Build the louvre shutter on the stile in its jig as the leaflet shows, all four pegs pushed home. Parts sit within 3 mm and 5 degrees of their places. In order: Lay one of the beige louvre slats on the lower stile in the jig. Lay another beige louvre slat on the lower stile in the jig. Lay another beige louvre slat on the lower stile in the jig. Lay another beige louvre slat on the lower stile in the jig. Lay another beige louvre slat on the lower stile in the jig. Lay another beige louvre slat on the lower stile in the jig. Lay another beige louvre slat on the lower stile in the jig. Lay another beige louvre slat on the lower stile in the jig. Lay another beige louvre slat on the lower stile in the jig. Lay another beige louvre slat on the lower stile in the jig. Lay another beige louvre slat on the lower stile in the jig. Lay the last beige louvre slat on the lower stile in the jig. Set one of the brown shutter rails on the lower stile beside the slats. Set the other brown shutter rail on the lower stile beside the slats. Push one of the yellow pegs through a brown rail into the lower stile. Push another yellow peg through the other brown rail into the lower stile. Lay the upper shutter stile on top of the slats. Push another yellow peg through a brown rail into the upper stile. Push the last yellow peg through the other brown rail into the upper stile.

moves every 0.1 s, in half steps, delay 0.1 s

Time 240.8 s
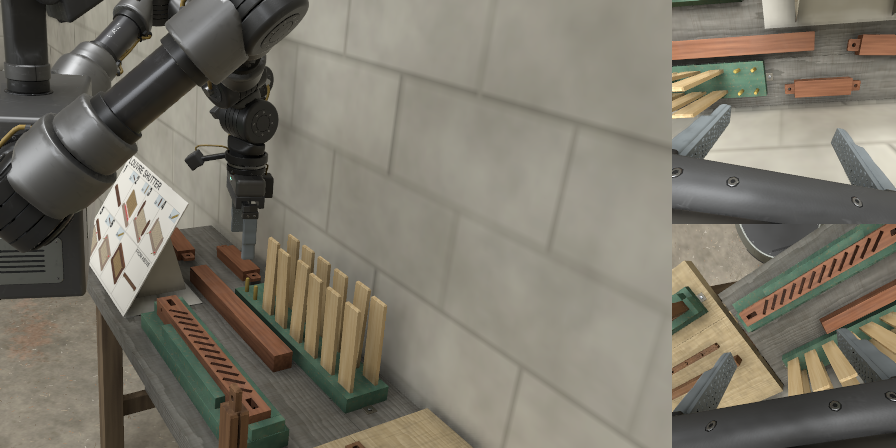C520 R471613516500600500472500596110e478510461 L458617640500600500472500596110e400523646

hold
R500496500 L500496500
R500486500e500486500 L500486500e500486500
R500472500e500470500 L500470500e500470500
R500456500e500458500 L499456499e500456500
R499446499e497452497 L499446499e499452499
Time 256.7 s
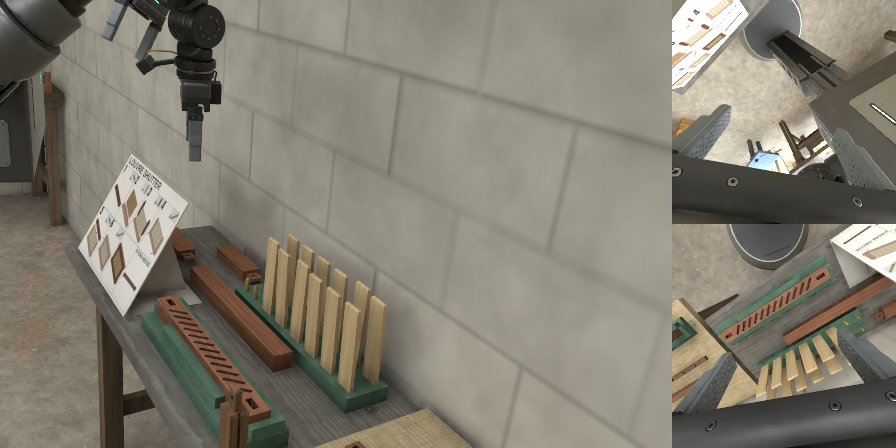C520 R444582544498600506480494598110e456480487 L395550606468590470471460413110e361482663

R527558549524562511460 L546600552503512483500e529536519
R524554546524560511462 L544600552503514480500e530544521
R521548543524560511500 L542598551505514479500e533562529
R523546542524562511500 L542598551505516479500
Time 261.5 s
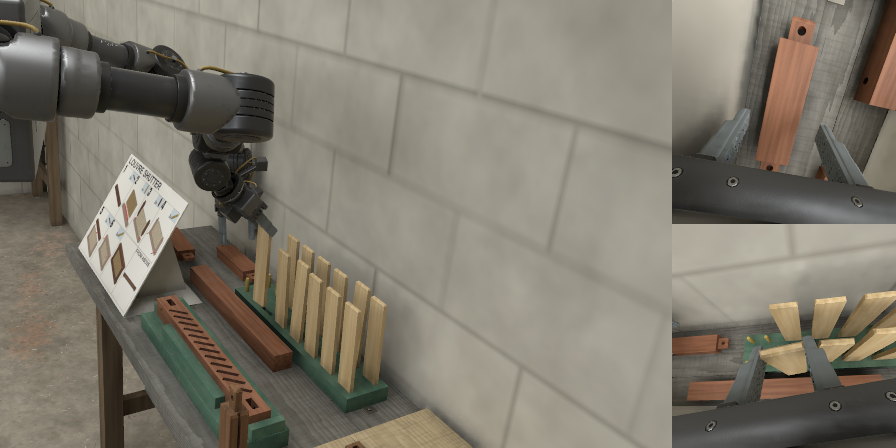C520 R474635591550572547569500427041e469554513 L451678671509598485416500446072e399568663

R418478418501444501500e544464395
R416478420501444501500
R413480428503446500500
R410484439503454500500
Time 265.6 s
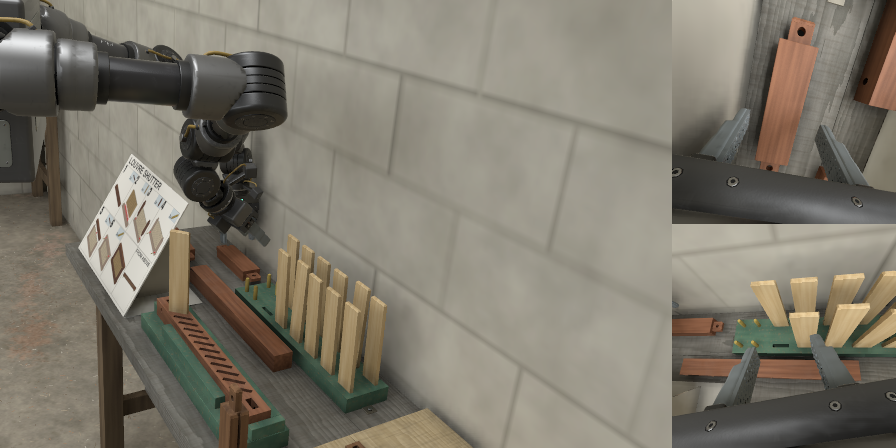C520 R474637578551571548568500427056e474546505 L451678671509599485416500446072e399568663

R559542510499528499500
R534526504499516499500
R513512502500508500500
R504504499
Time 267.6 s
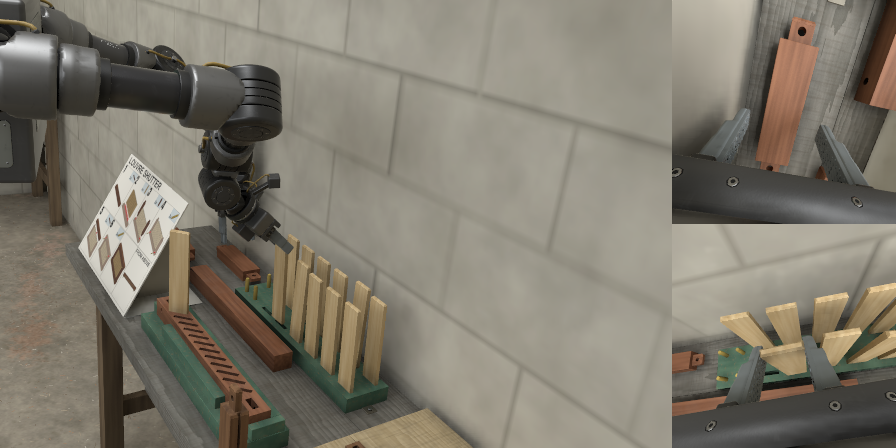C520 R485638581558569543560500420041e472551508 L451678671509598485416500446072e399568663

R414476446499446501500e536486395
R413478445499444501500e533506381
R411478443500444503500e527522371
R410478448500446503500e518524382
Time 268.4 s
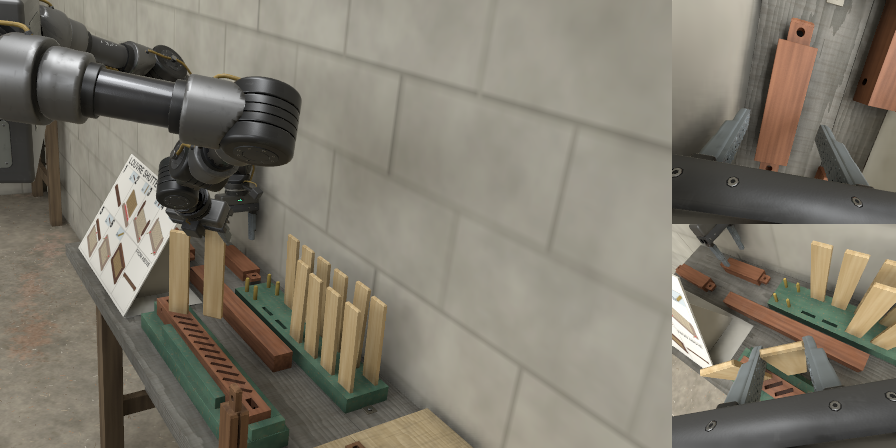C520 R450630562519571568597500474041e480550474 L451678671509599485416500446072e399568663

R431506505e496522534
R452506507e495520532
R474504505e498510521
Re500504508
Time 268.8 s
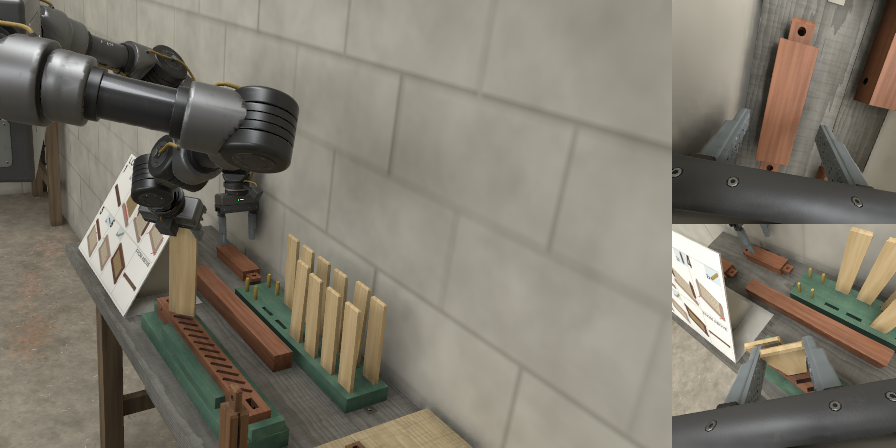C520 R438631563514571569598500480041e480554478 L451678671509598485416500446072e399568663

Re501498501
Re503496500
R501500499501500499500
hold
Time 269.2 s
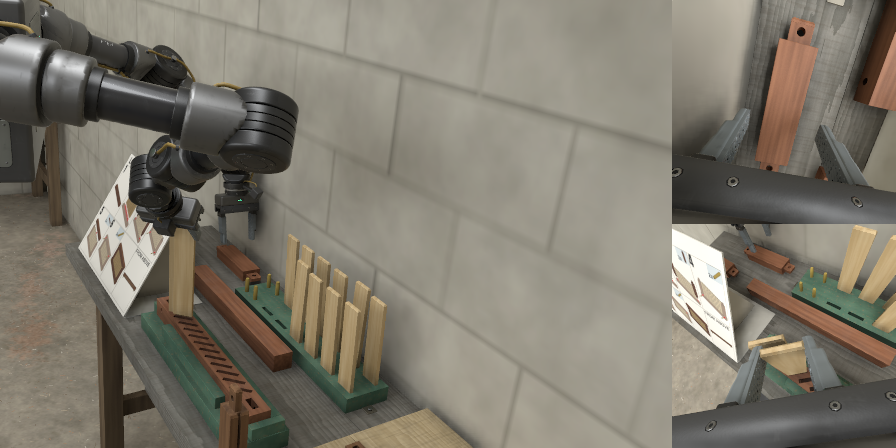C520 R438631563514571569598500480041e479554479 L451678671509599485416500446072e399568663

hold
hold
R500502500
R499506501
R499516501e497512503
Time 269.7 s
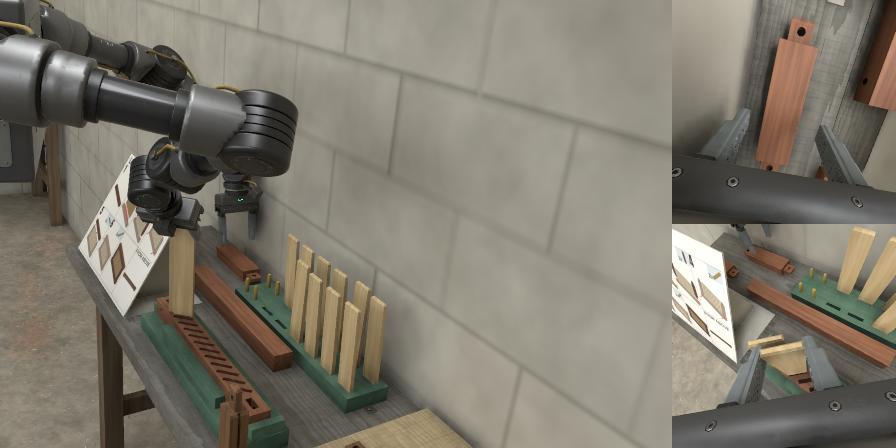C520 R438631563515571569598500480041e479555479 L451678671509598485416500446072e399568663

R499524499e494524497
R499528499e495534489
R500526500e494540481
R500516500e495524489
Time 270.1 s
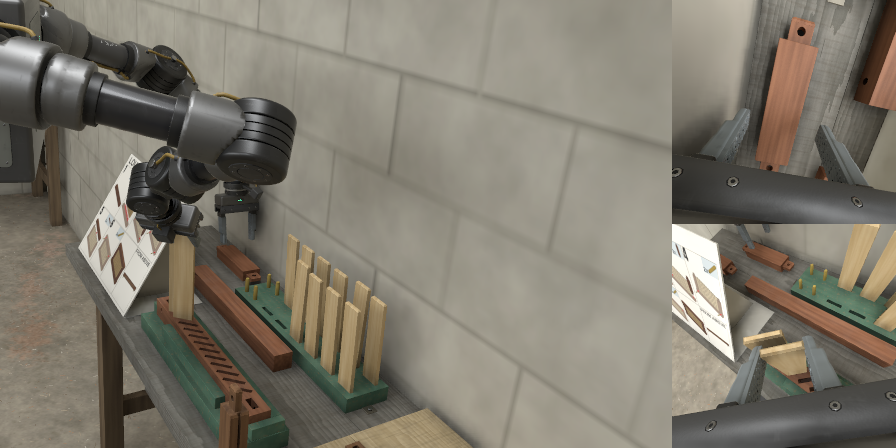C520 R437635563515571569598499480041e479559478 L451678671509598485416500446072e399568663

R500506500e499510493
Re499506499
hold
hold
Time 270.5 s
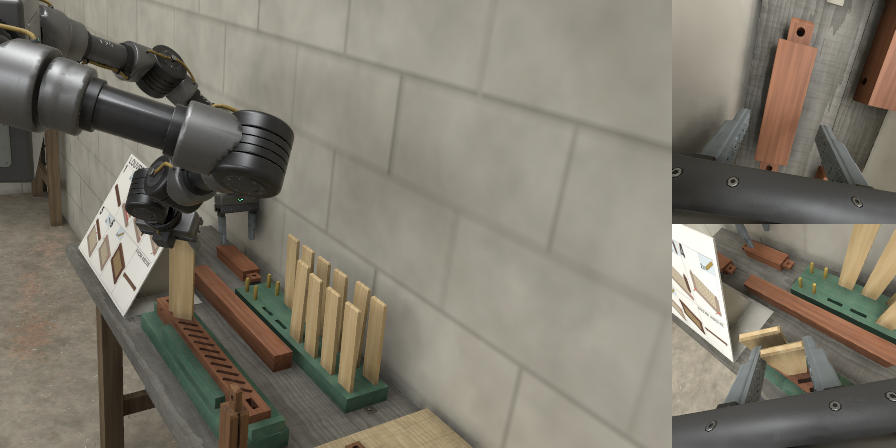C520 R437637563515570569598500480041e478562476 L450678671509599485416500446072e399568663

R500504500499500501511
hold
hold
hold
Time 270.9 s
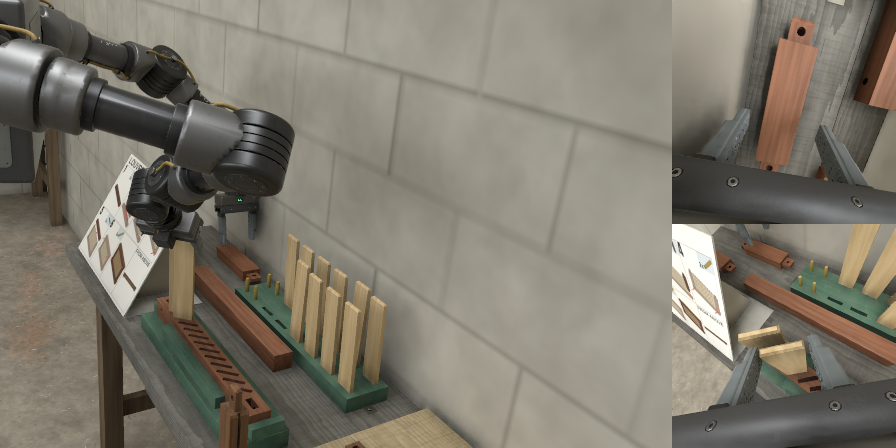C520 R438637563514571569598500479052e478562477 L451678671509598485416500446072e399568663

R499490499
R499474499
R511456500500506500504
R531442504500514500500
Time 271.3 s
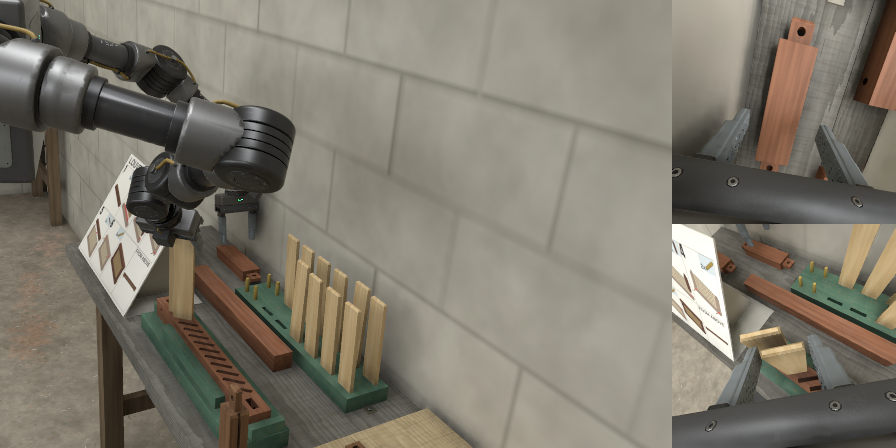C520 R437635563514571569598500479052e479560478 L451678671509598485416500446072e399568663

R565450508500526500500
R599474509499538499500
R621502509499548499500e499462525
R631518508500552500500e497494517
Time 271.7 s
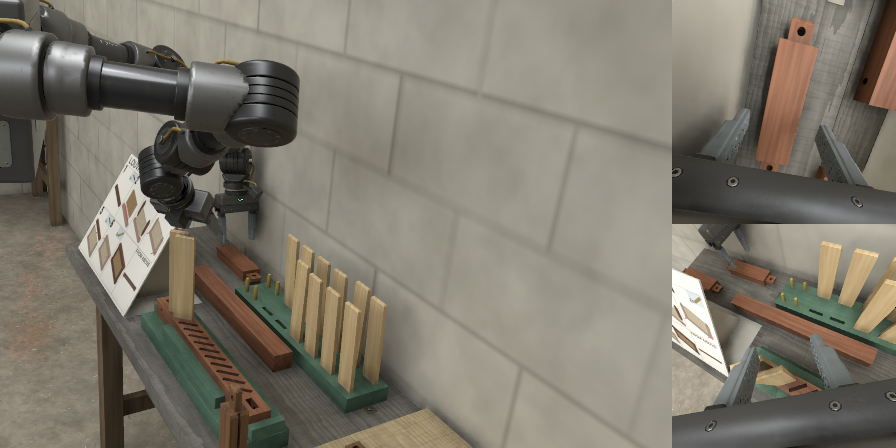C520 R449627564525571566593500464056e480544483 L450678671509598485416500446072e399568663

R629532505500552500500e499516517
R622548504499548499500e495530524
R614556505499546499500e493538528
R607564506499546499500
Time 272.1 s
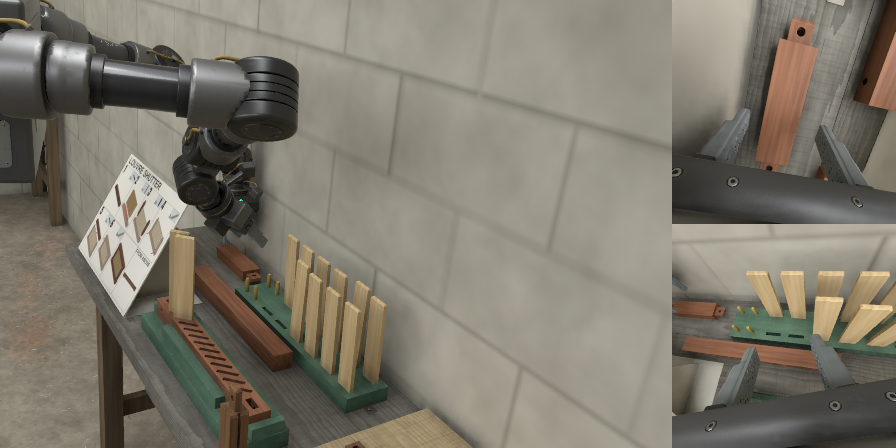C520 R474632566546571554576500435056e479545487 L451678671509599485416500446072e399568663

R592554504500538500500
R565542502500528500500
R538526497500516500500
R514512498
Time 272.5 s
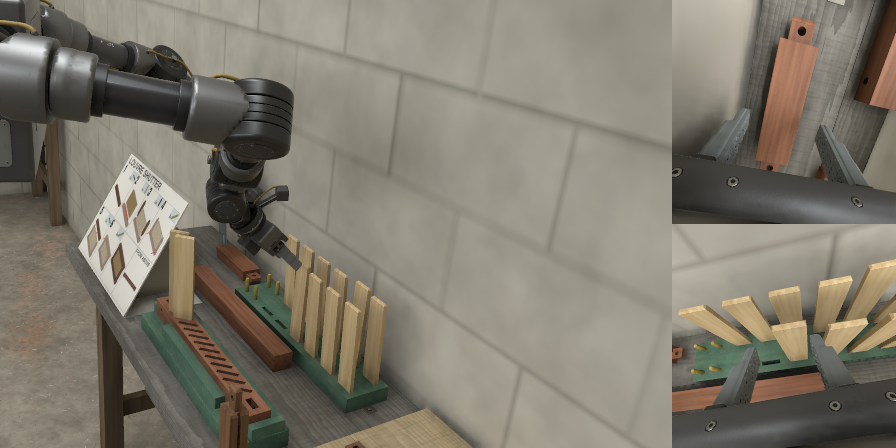C520 R492642567558571540557500418056e477554491 L451678671509598485416500446072e399568663

hold
hold
hold
hold
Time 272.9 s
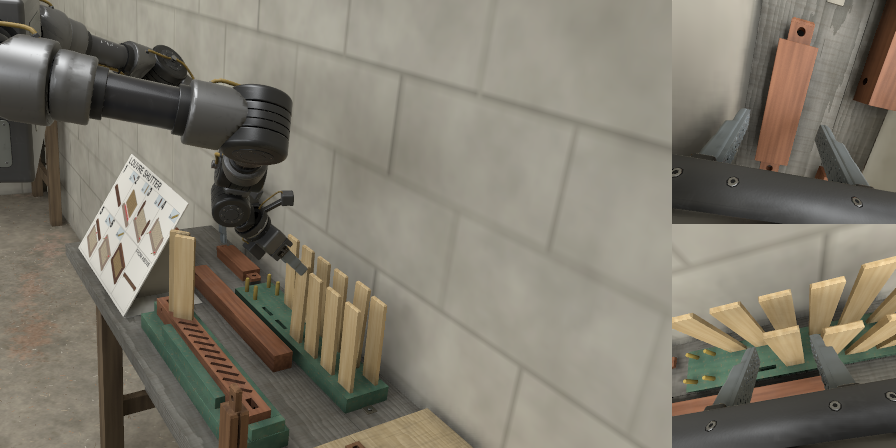C520 R494644566559571538555500416056e477555492 L451678671509598485416500446072e399568663

hold
R511510506499502501500
R521520513
R526526519497500503500
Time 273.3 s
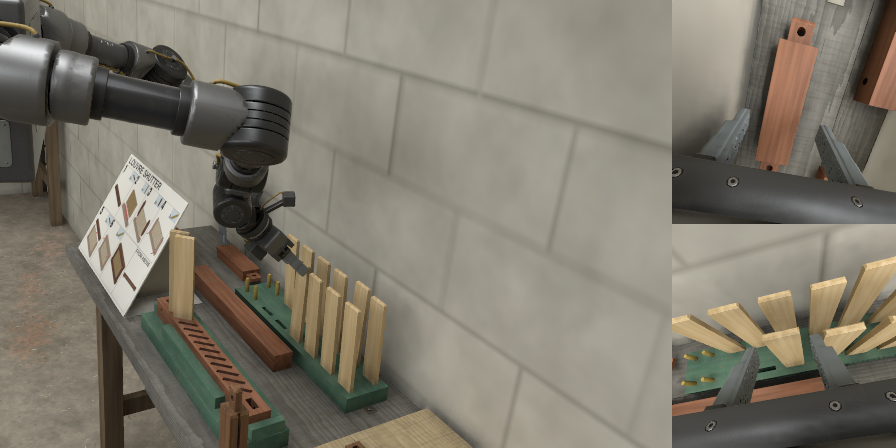C520 R495645567559571537554500416056e477556492 L451678671509599485416500446072e399568663

R524524516498500504474
R515516510
hold
hold
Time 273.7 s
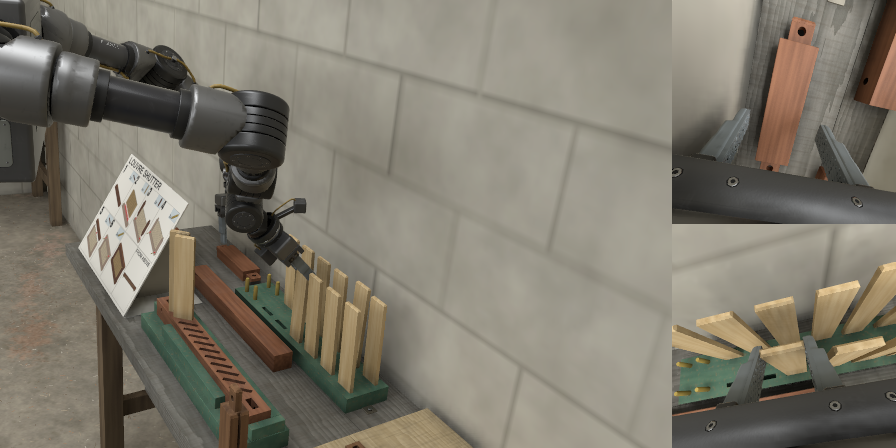C520 R499649570558573537554500416041e476558495 L451678671509598485416500446072e399568663

R500498500
R500486500
R500468500500498500500
R489444497500492500500
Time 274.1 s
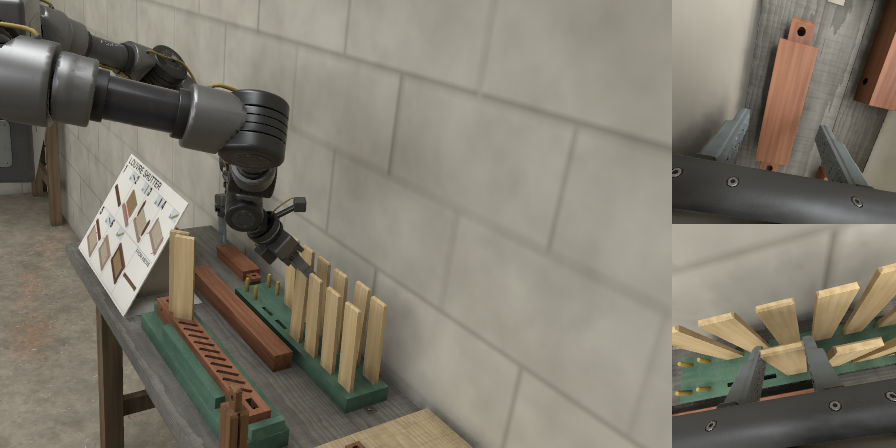C520 R499648570558573537554500416041e476558495 L451678671509598485416500446072e399568663

R472432491500486500500e513446476
R440442477500470500500e516444455
R412460468501454499500e519454433
R397476460503444500500e517484404
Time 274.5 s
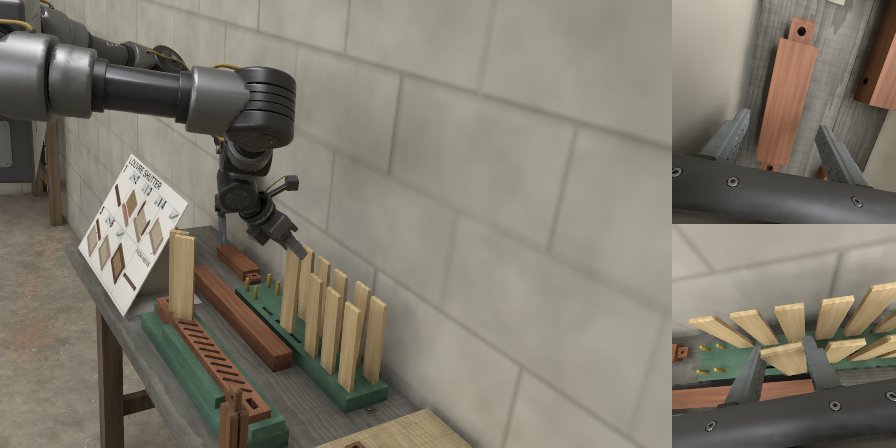C520 R491636567552573545566499424041e478549490 L451678671509598485416500446072e399568663

R391480457503442500500e512508393
R390476458503442500500
R389476461503444500500
R389484470503452500500
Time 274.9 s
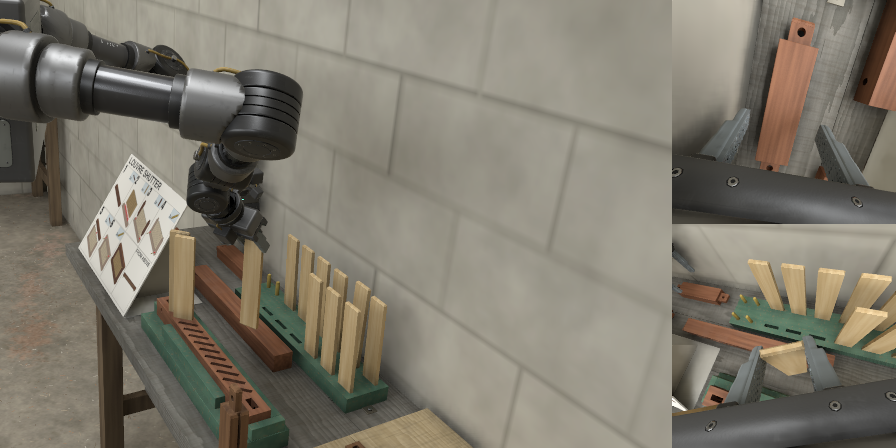C520 R470632559532572562589500454041e481547471 L451678671509599485416500446072e399568663

R392490478503460500500e493538452
R397496493503472500500e495548477
R409500500501482501500
R429504506
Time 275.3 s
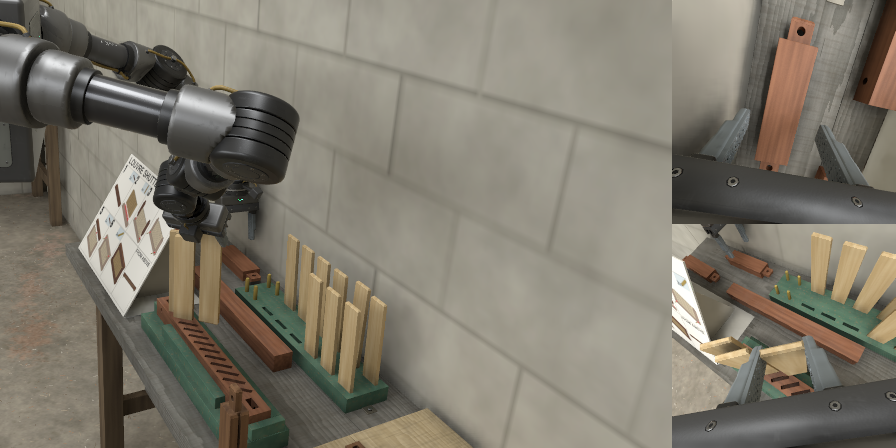C520 R450630556516571569597500477041e480553462 L451678671509598485416500446072e399568663

R450506508
R473504506
hold
hold
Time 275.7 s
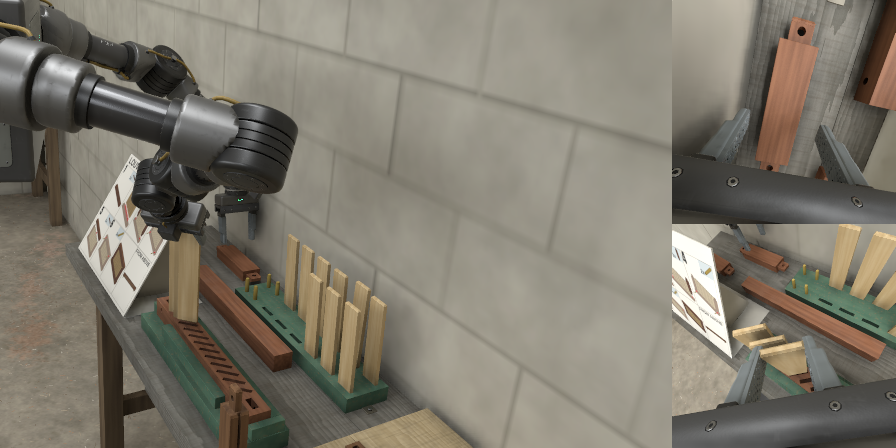C520 R441631557514571569598501479041e479558467 L451678671509598485416500446072e399568663

hold
R501500499
hold
R501504499500500497500
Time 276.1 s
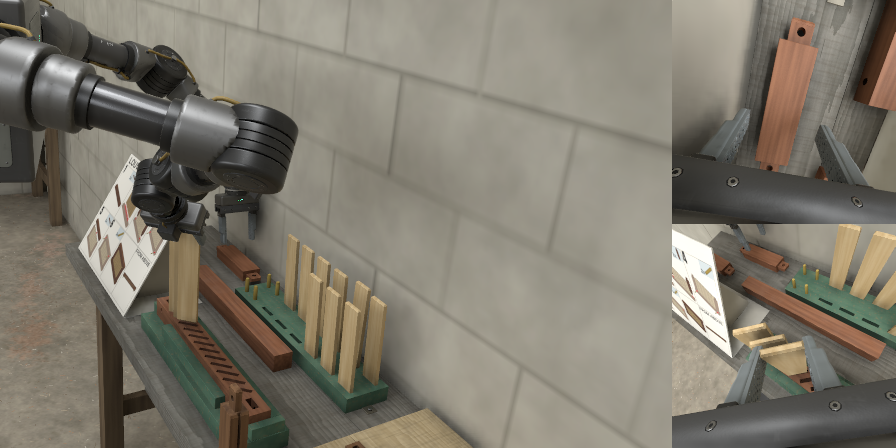C520 R441631557514571569598501479041e479558467 L451678671509599485416500446072e399568663

R501510499500502497500
R501518499
R501524499
R501528499
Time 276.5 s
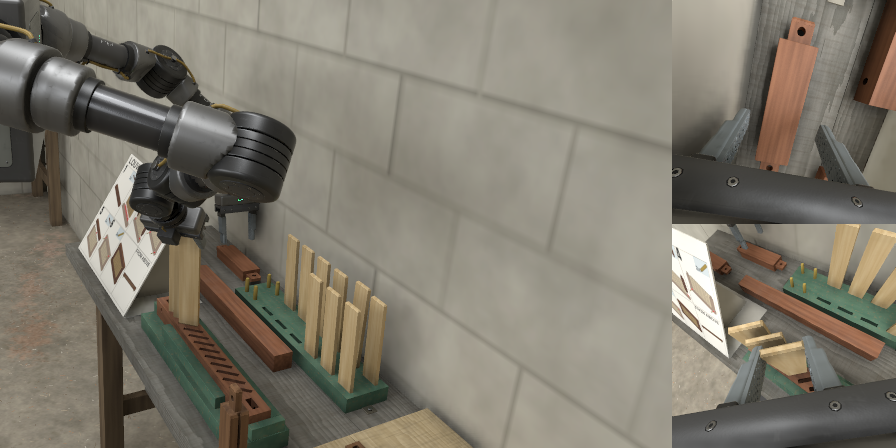C520 R441633557515571569598500479041e479560466 L451678671509598485416500446072e399568663

R501528499
R500518500
hold
hold
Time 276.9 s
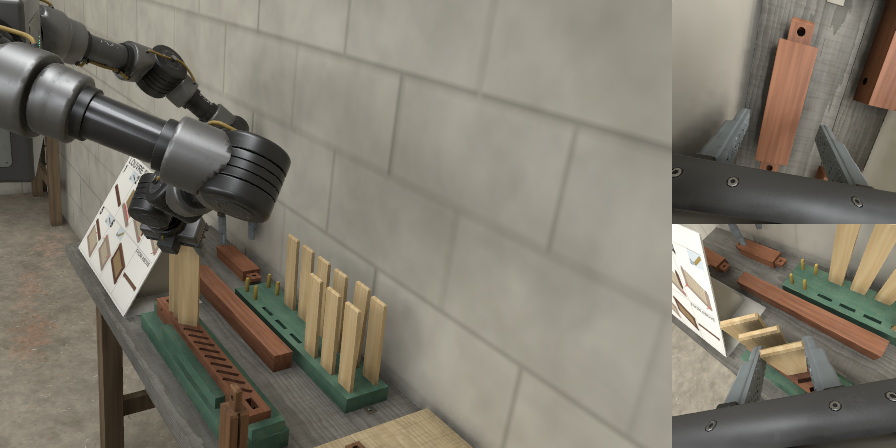C520 R441637557515570569598500479041e477566463 L451678671509598485416500446072e399568663

hold
R501506499499500499511
hold
hold
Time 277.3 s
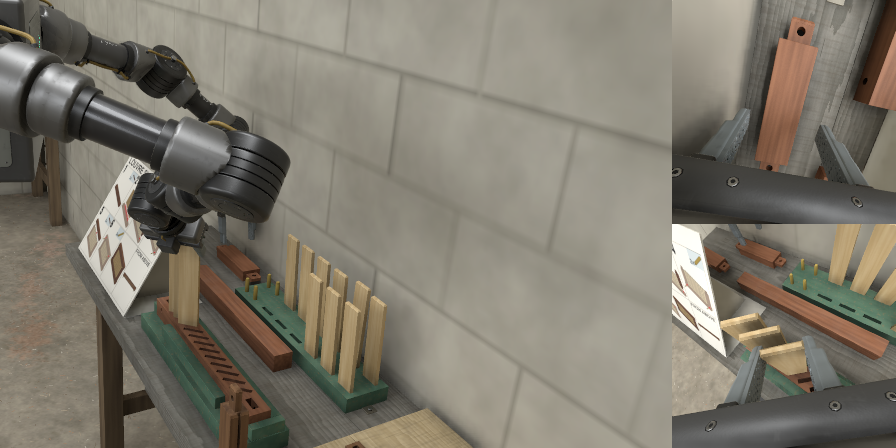C520 R441637557516570569598499479045e477567463 L451678671509598485416500446072e399568663

R501500501500500500500
R500496500
R499484501
R500468500500500500504
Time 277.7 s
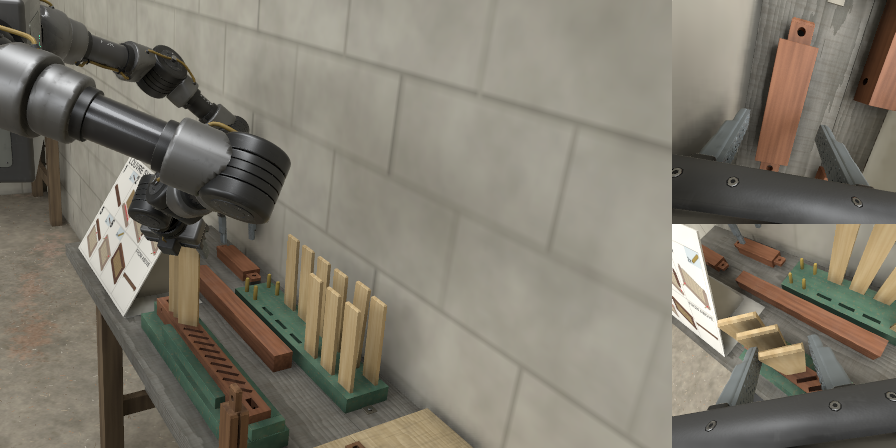C520 R442637557516571569598499479052e477567463 L451678671509598485416500446072e399568663

R514448500500504500500e519426523
R531440498500512500500
R567458498500524500500
R598486496499536501500
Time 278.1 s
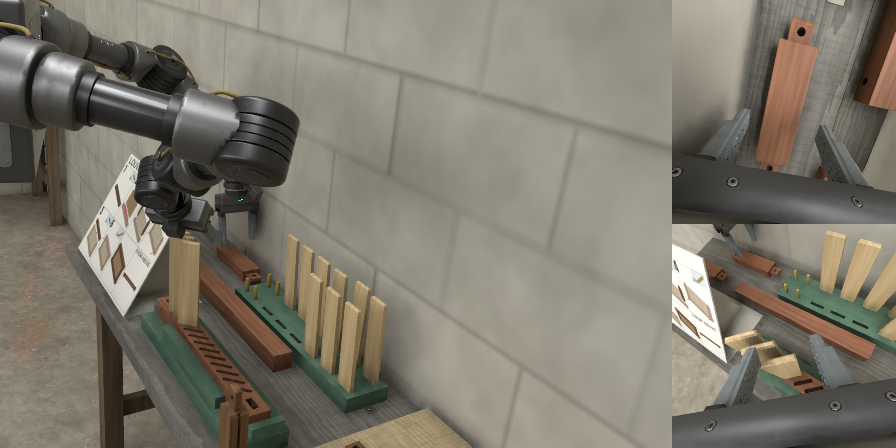C520 R445627557519570569596499474056e480555467 L451678671509598485416500446072e399568663

R619504492499542501500e503460503
R621512491500542500500e504468507
R618522491499542499500e500490511
R615530491499542499500e498506513
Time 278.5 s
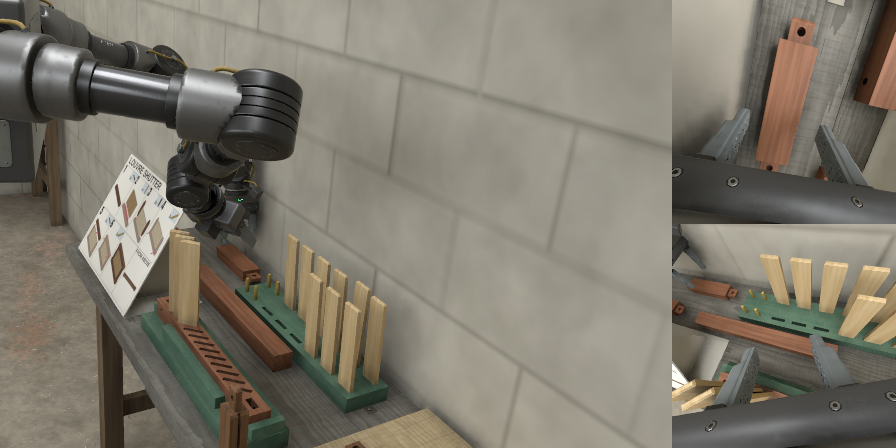C520 R468628555537571561586500448056e481546468 L451678671509599485416500446072e399568663

R609542491500542500500e497522514
R606550491500540500500e497528520
R599554492500538500500e495538524
R594550492499534499500e495538524
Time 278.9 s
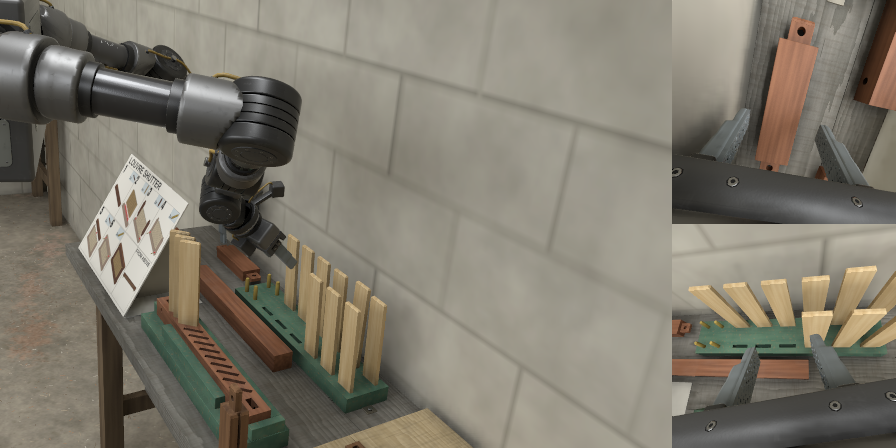C520 R490637554552571548568500427056e481549470 L451678671509598485416500446072e399568663

R570540492499526499500e495530521
R545528496499518499500
R520514498
hold
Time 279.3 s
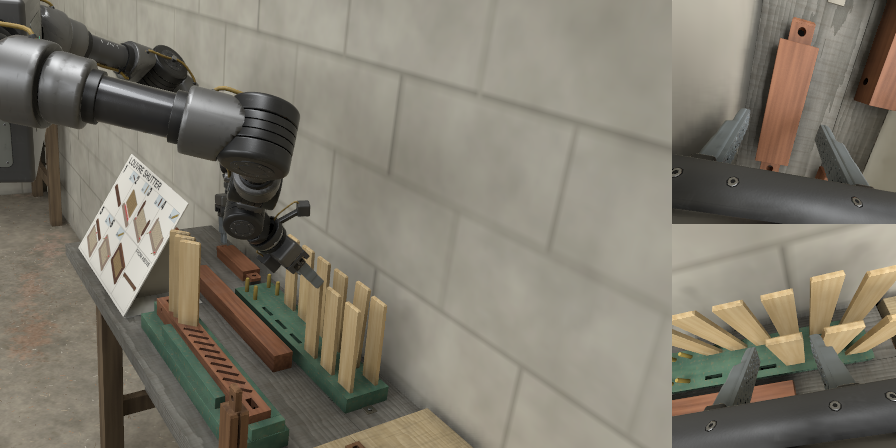C520 R503644553559571538555499417056e480555474 L451678671509598485416500446072e399568663

hold
hold
R500500500
R501502501
R505510506503500500500
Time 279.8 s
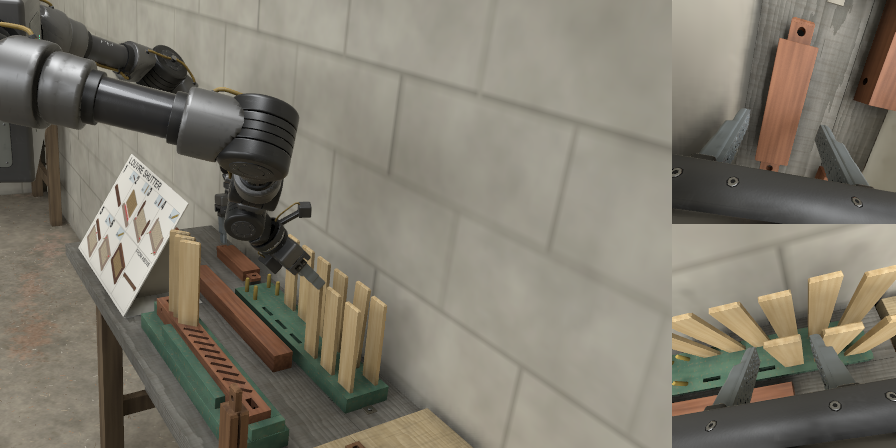C520 R503644553559571538555499416056e480556475 L451678671509598485416500446072e399568663

R511518509504500499500
R514524509
R514524509503500497474
R510514507
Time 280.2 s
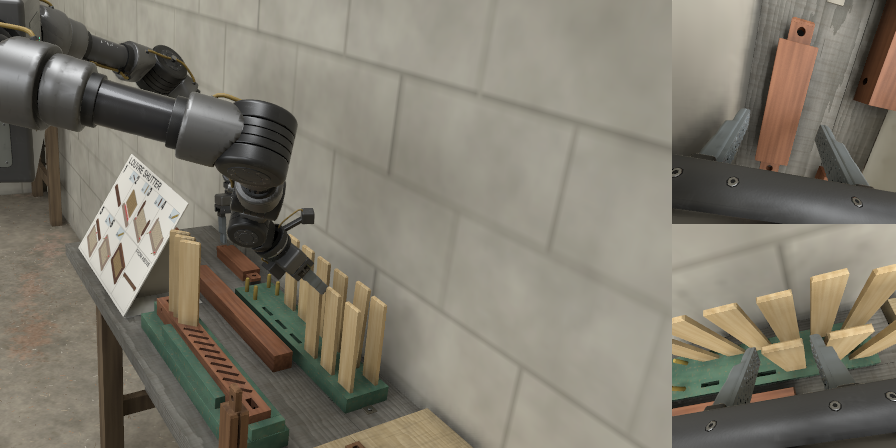C520 R505648554560570539555500416056e479558475 L451678671509598485416500446072e399568663

R503506503
hold
hold
hold
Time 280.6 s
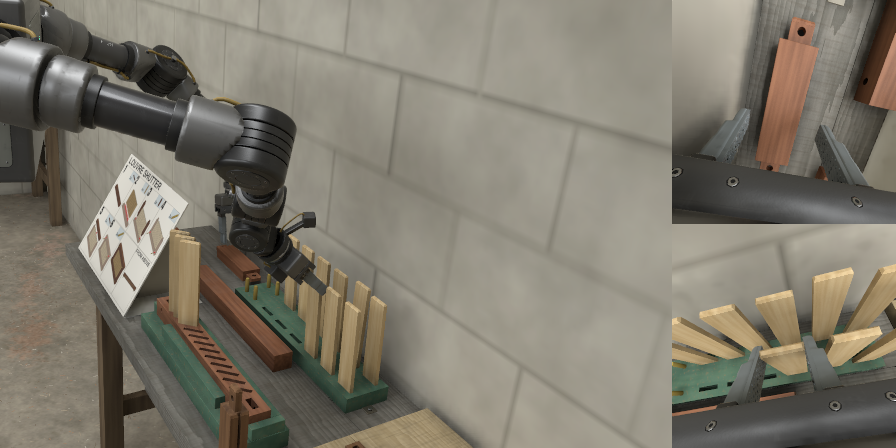C520 R506649555561569540555500416041e479560476 L451678671509598485416500446072e399568663

R499498499
R499484499
R496468498
R486444497499494501500
R468432495499486501500
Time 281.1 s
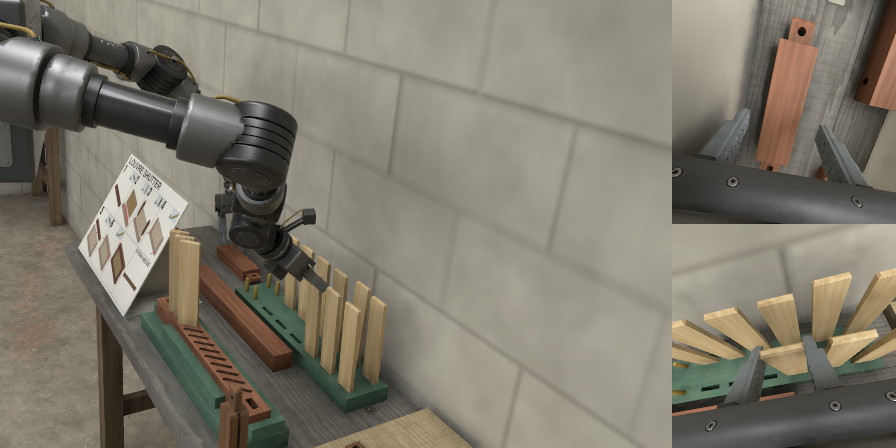C520 R506646555561569540555500416041e479558475 L451678671509598485416500446072e399568663

R434440491499468501500
R406460487499454501500
R389474484499444501500e498492422
R386478484499442501500
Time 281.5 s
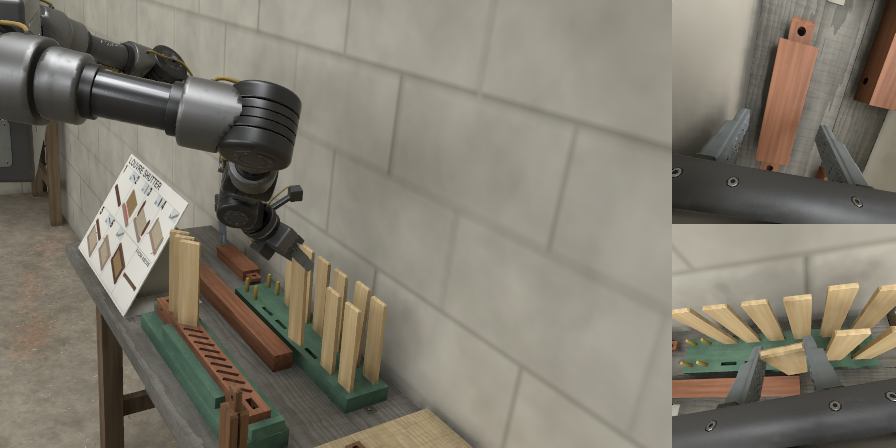C520 R495636553552570550569499428041e481550467 L451678671509598485416500446072e399568663

R385478482500442500500
R384480485500444500500e489518433
R386484489500452500500
R388490495499462501500
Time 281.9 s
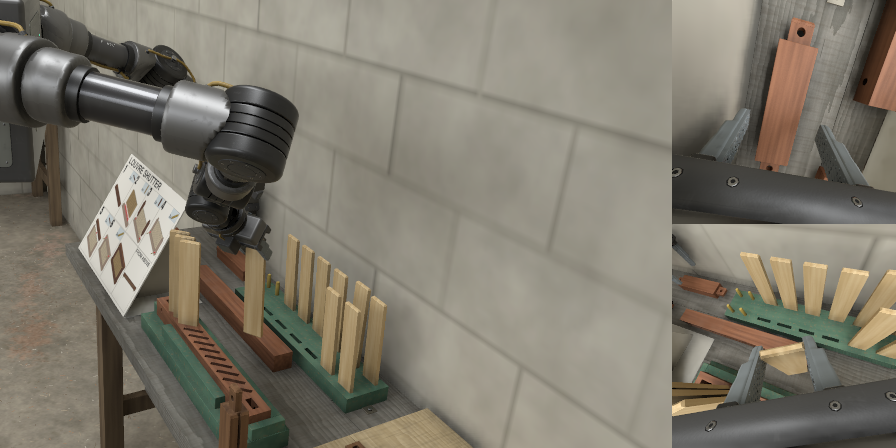C520 R472631550530570565591499459041e479551454 L451678671509598485416500446072e399568663

R398496503500474500500
R409502509500484500500
R428504510500492500500
R450504508
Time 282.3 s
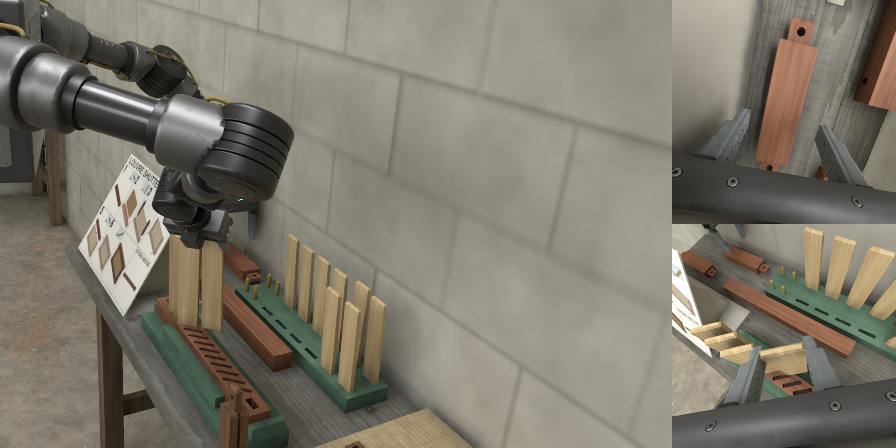C520 R452630550517570569598499478041e478556453 L451678671509598485416500446072e399568663

R474504505501498501500
hold
hold
hold
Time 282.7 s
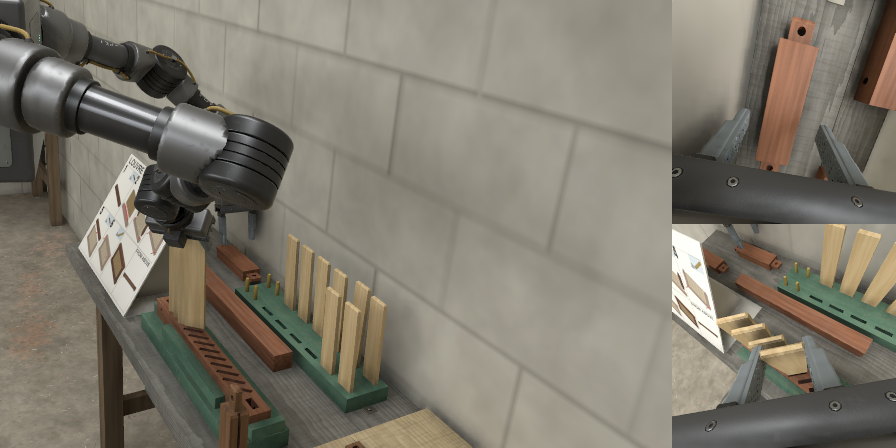C520 R445631551515570569598499480041e478560456 L451678671509598485416500446072e399568663

hold
R499502501497500500500
R499502501496500501500
R500502503
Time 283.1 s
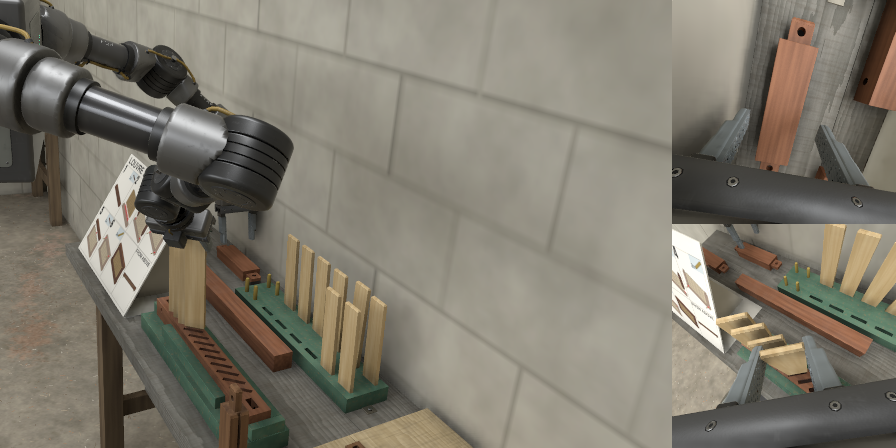C520 R445631551515571569598499480041e478559456 L451678671509598485416500446072e399568663

hold
hold
hold
R499500499501500501500
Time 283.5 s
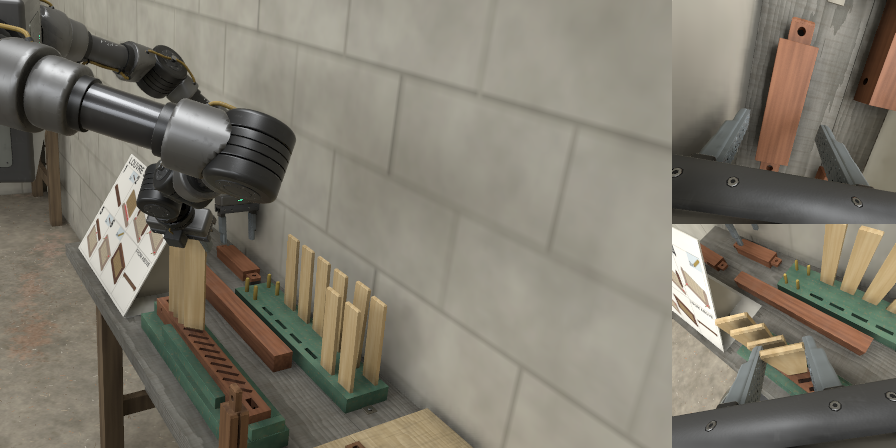C520 R445631552514572568598500480041e479558458 L451678671509598485416500446072e399568663

R499504499
R499514499e497510497
R499522499e496518498
R499528499e493528493
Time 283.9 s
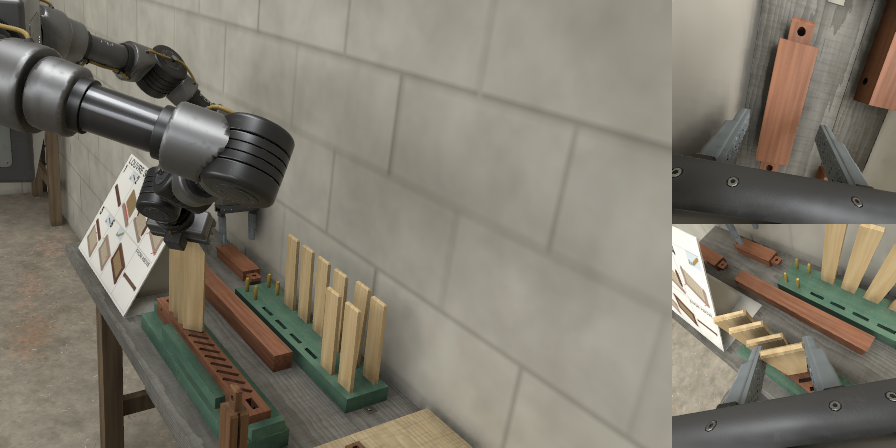C520 R445633551514571569598500480041e478559457 L451678671509598485416500446072e399568663

R500526500e490532493
R500518500
hold
hold
